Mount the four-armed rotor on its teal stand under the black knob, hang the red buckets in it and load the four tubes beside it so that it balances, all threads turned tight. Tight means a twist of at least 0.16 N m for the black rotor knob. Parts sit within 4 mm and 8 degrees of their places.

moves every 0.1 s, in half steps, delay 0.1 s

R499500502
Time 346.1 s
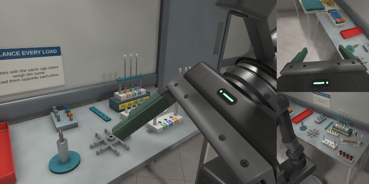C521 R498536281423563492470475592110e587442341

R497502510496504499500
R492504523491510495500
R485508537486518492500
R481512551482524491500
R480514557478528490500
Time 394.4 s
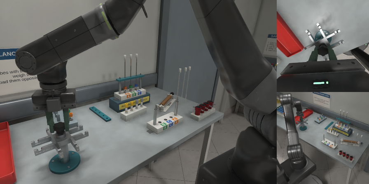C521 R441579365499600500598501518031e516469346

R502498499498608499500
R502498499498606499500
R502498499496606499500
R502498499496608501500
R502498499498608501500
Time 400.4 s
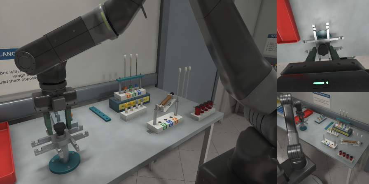C521 R440579364500600499575500566044e516469346

hold
R502500499499500502479
hold
hold
hold
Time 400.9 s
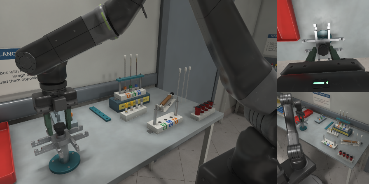C521 R440580364499600499575501566033e516469346

R502498501
hold
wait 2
R502498501500524500500
R502498501500552500500
R502498501500578500500
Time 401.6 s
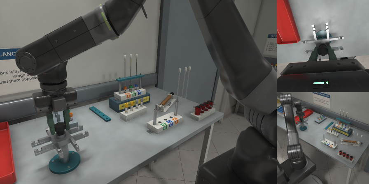C521 R441580365499600499583501556032e516469346

R502498501500596500500
R502498499498606499500
R502498499498608499500
R502498499498606499500
R502498499498606499500
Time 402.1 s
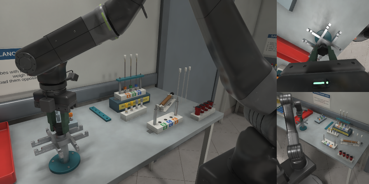C521 R440580365499600500592501460032e516469346

R502498499496608499500
R502498499496608499500
R502498499498608499500
R502498499498608499500
R502498499498606499500
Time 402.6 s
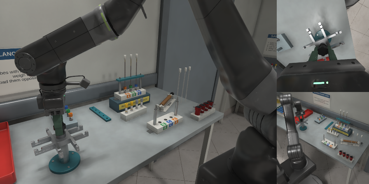C521 R440580365500600500525500403031e516469346

R502498499498606501500
R502498499496608501500
R503498497496608501500
R503498497498608501500
R503498497498608501500
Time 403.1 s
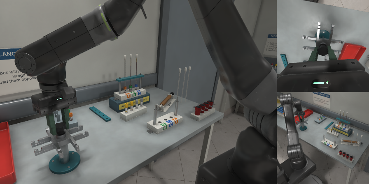C521 R440580365500600501432500426031e516469346

R503498497496606501500
R503498497496606501500
R503498497498608501500
R503498497498608501500
R501498496498608501500
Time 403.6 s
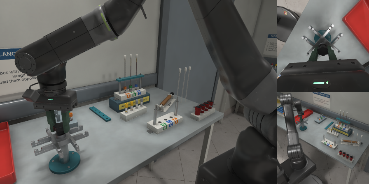C521 R441580365500600500404500527031e515470346

R501498496498608501500
R501498496498606501500
R501498496498604501500
R501498498498588501500
R501498498498566501500
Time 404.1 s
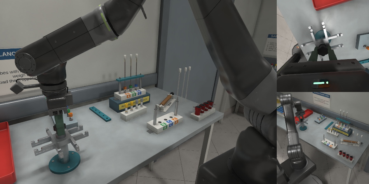C521 R441580365500600500465500594031e515470346

R501498498498536501500
hold
hold
R501498498499500502512
hold
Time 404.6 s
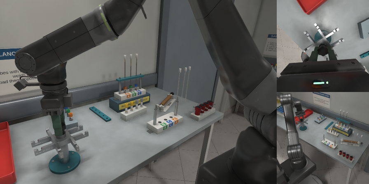C521 R441580365500600500481500598031e515470346

hold
hold
R502498501500494500500
R502498501500474500500
R502498499500450500500
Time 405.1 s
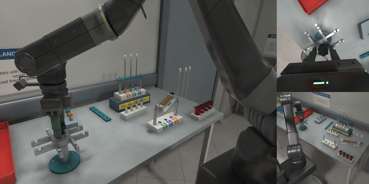C521 R440580365500600500477500597043e515470346

R502498499499424502500
R502498501499404502500
R504498501502396501500
R502498501502394501500
R502498499502392501500
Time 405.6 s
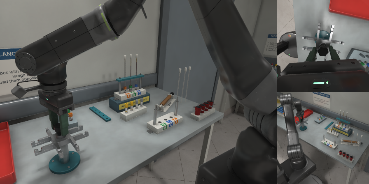C521 R441580365500600500414500551043e516469346

R502498501502392501500
R502498499502392501500
R502498499500394500500
R502498501500394500500
R502498501502392501500
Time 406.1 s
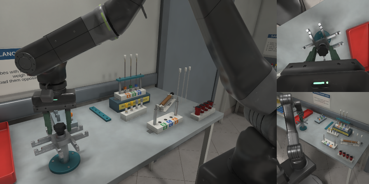C521 R440580364500600499411500455043e516469346

R502498501502392501500
R502498499502394501500
R502498501500394500500
R502498499500392500500
R502498501502392501500
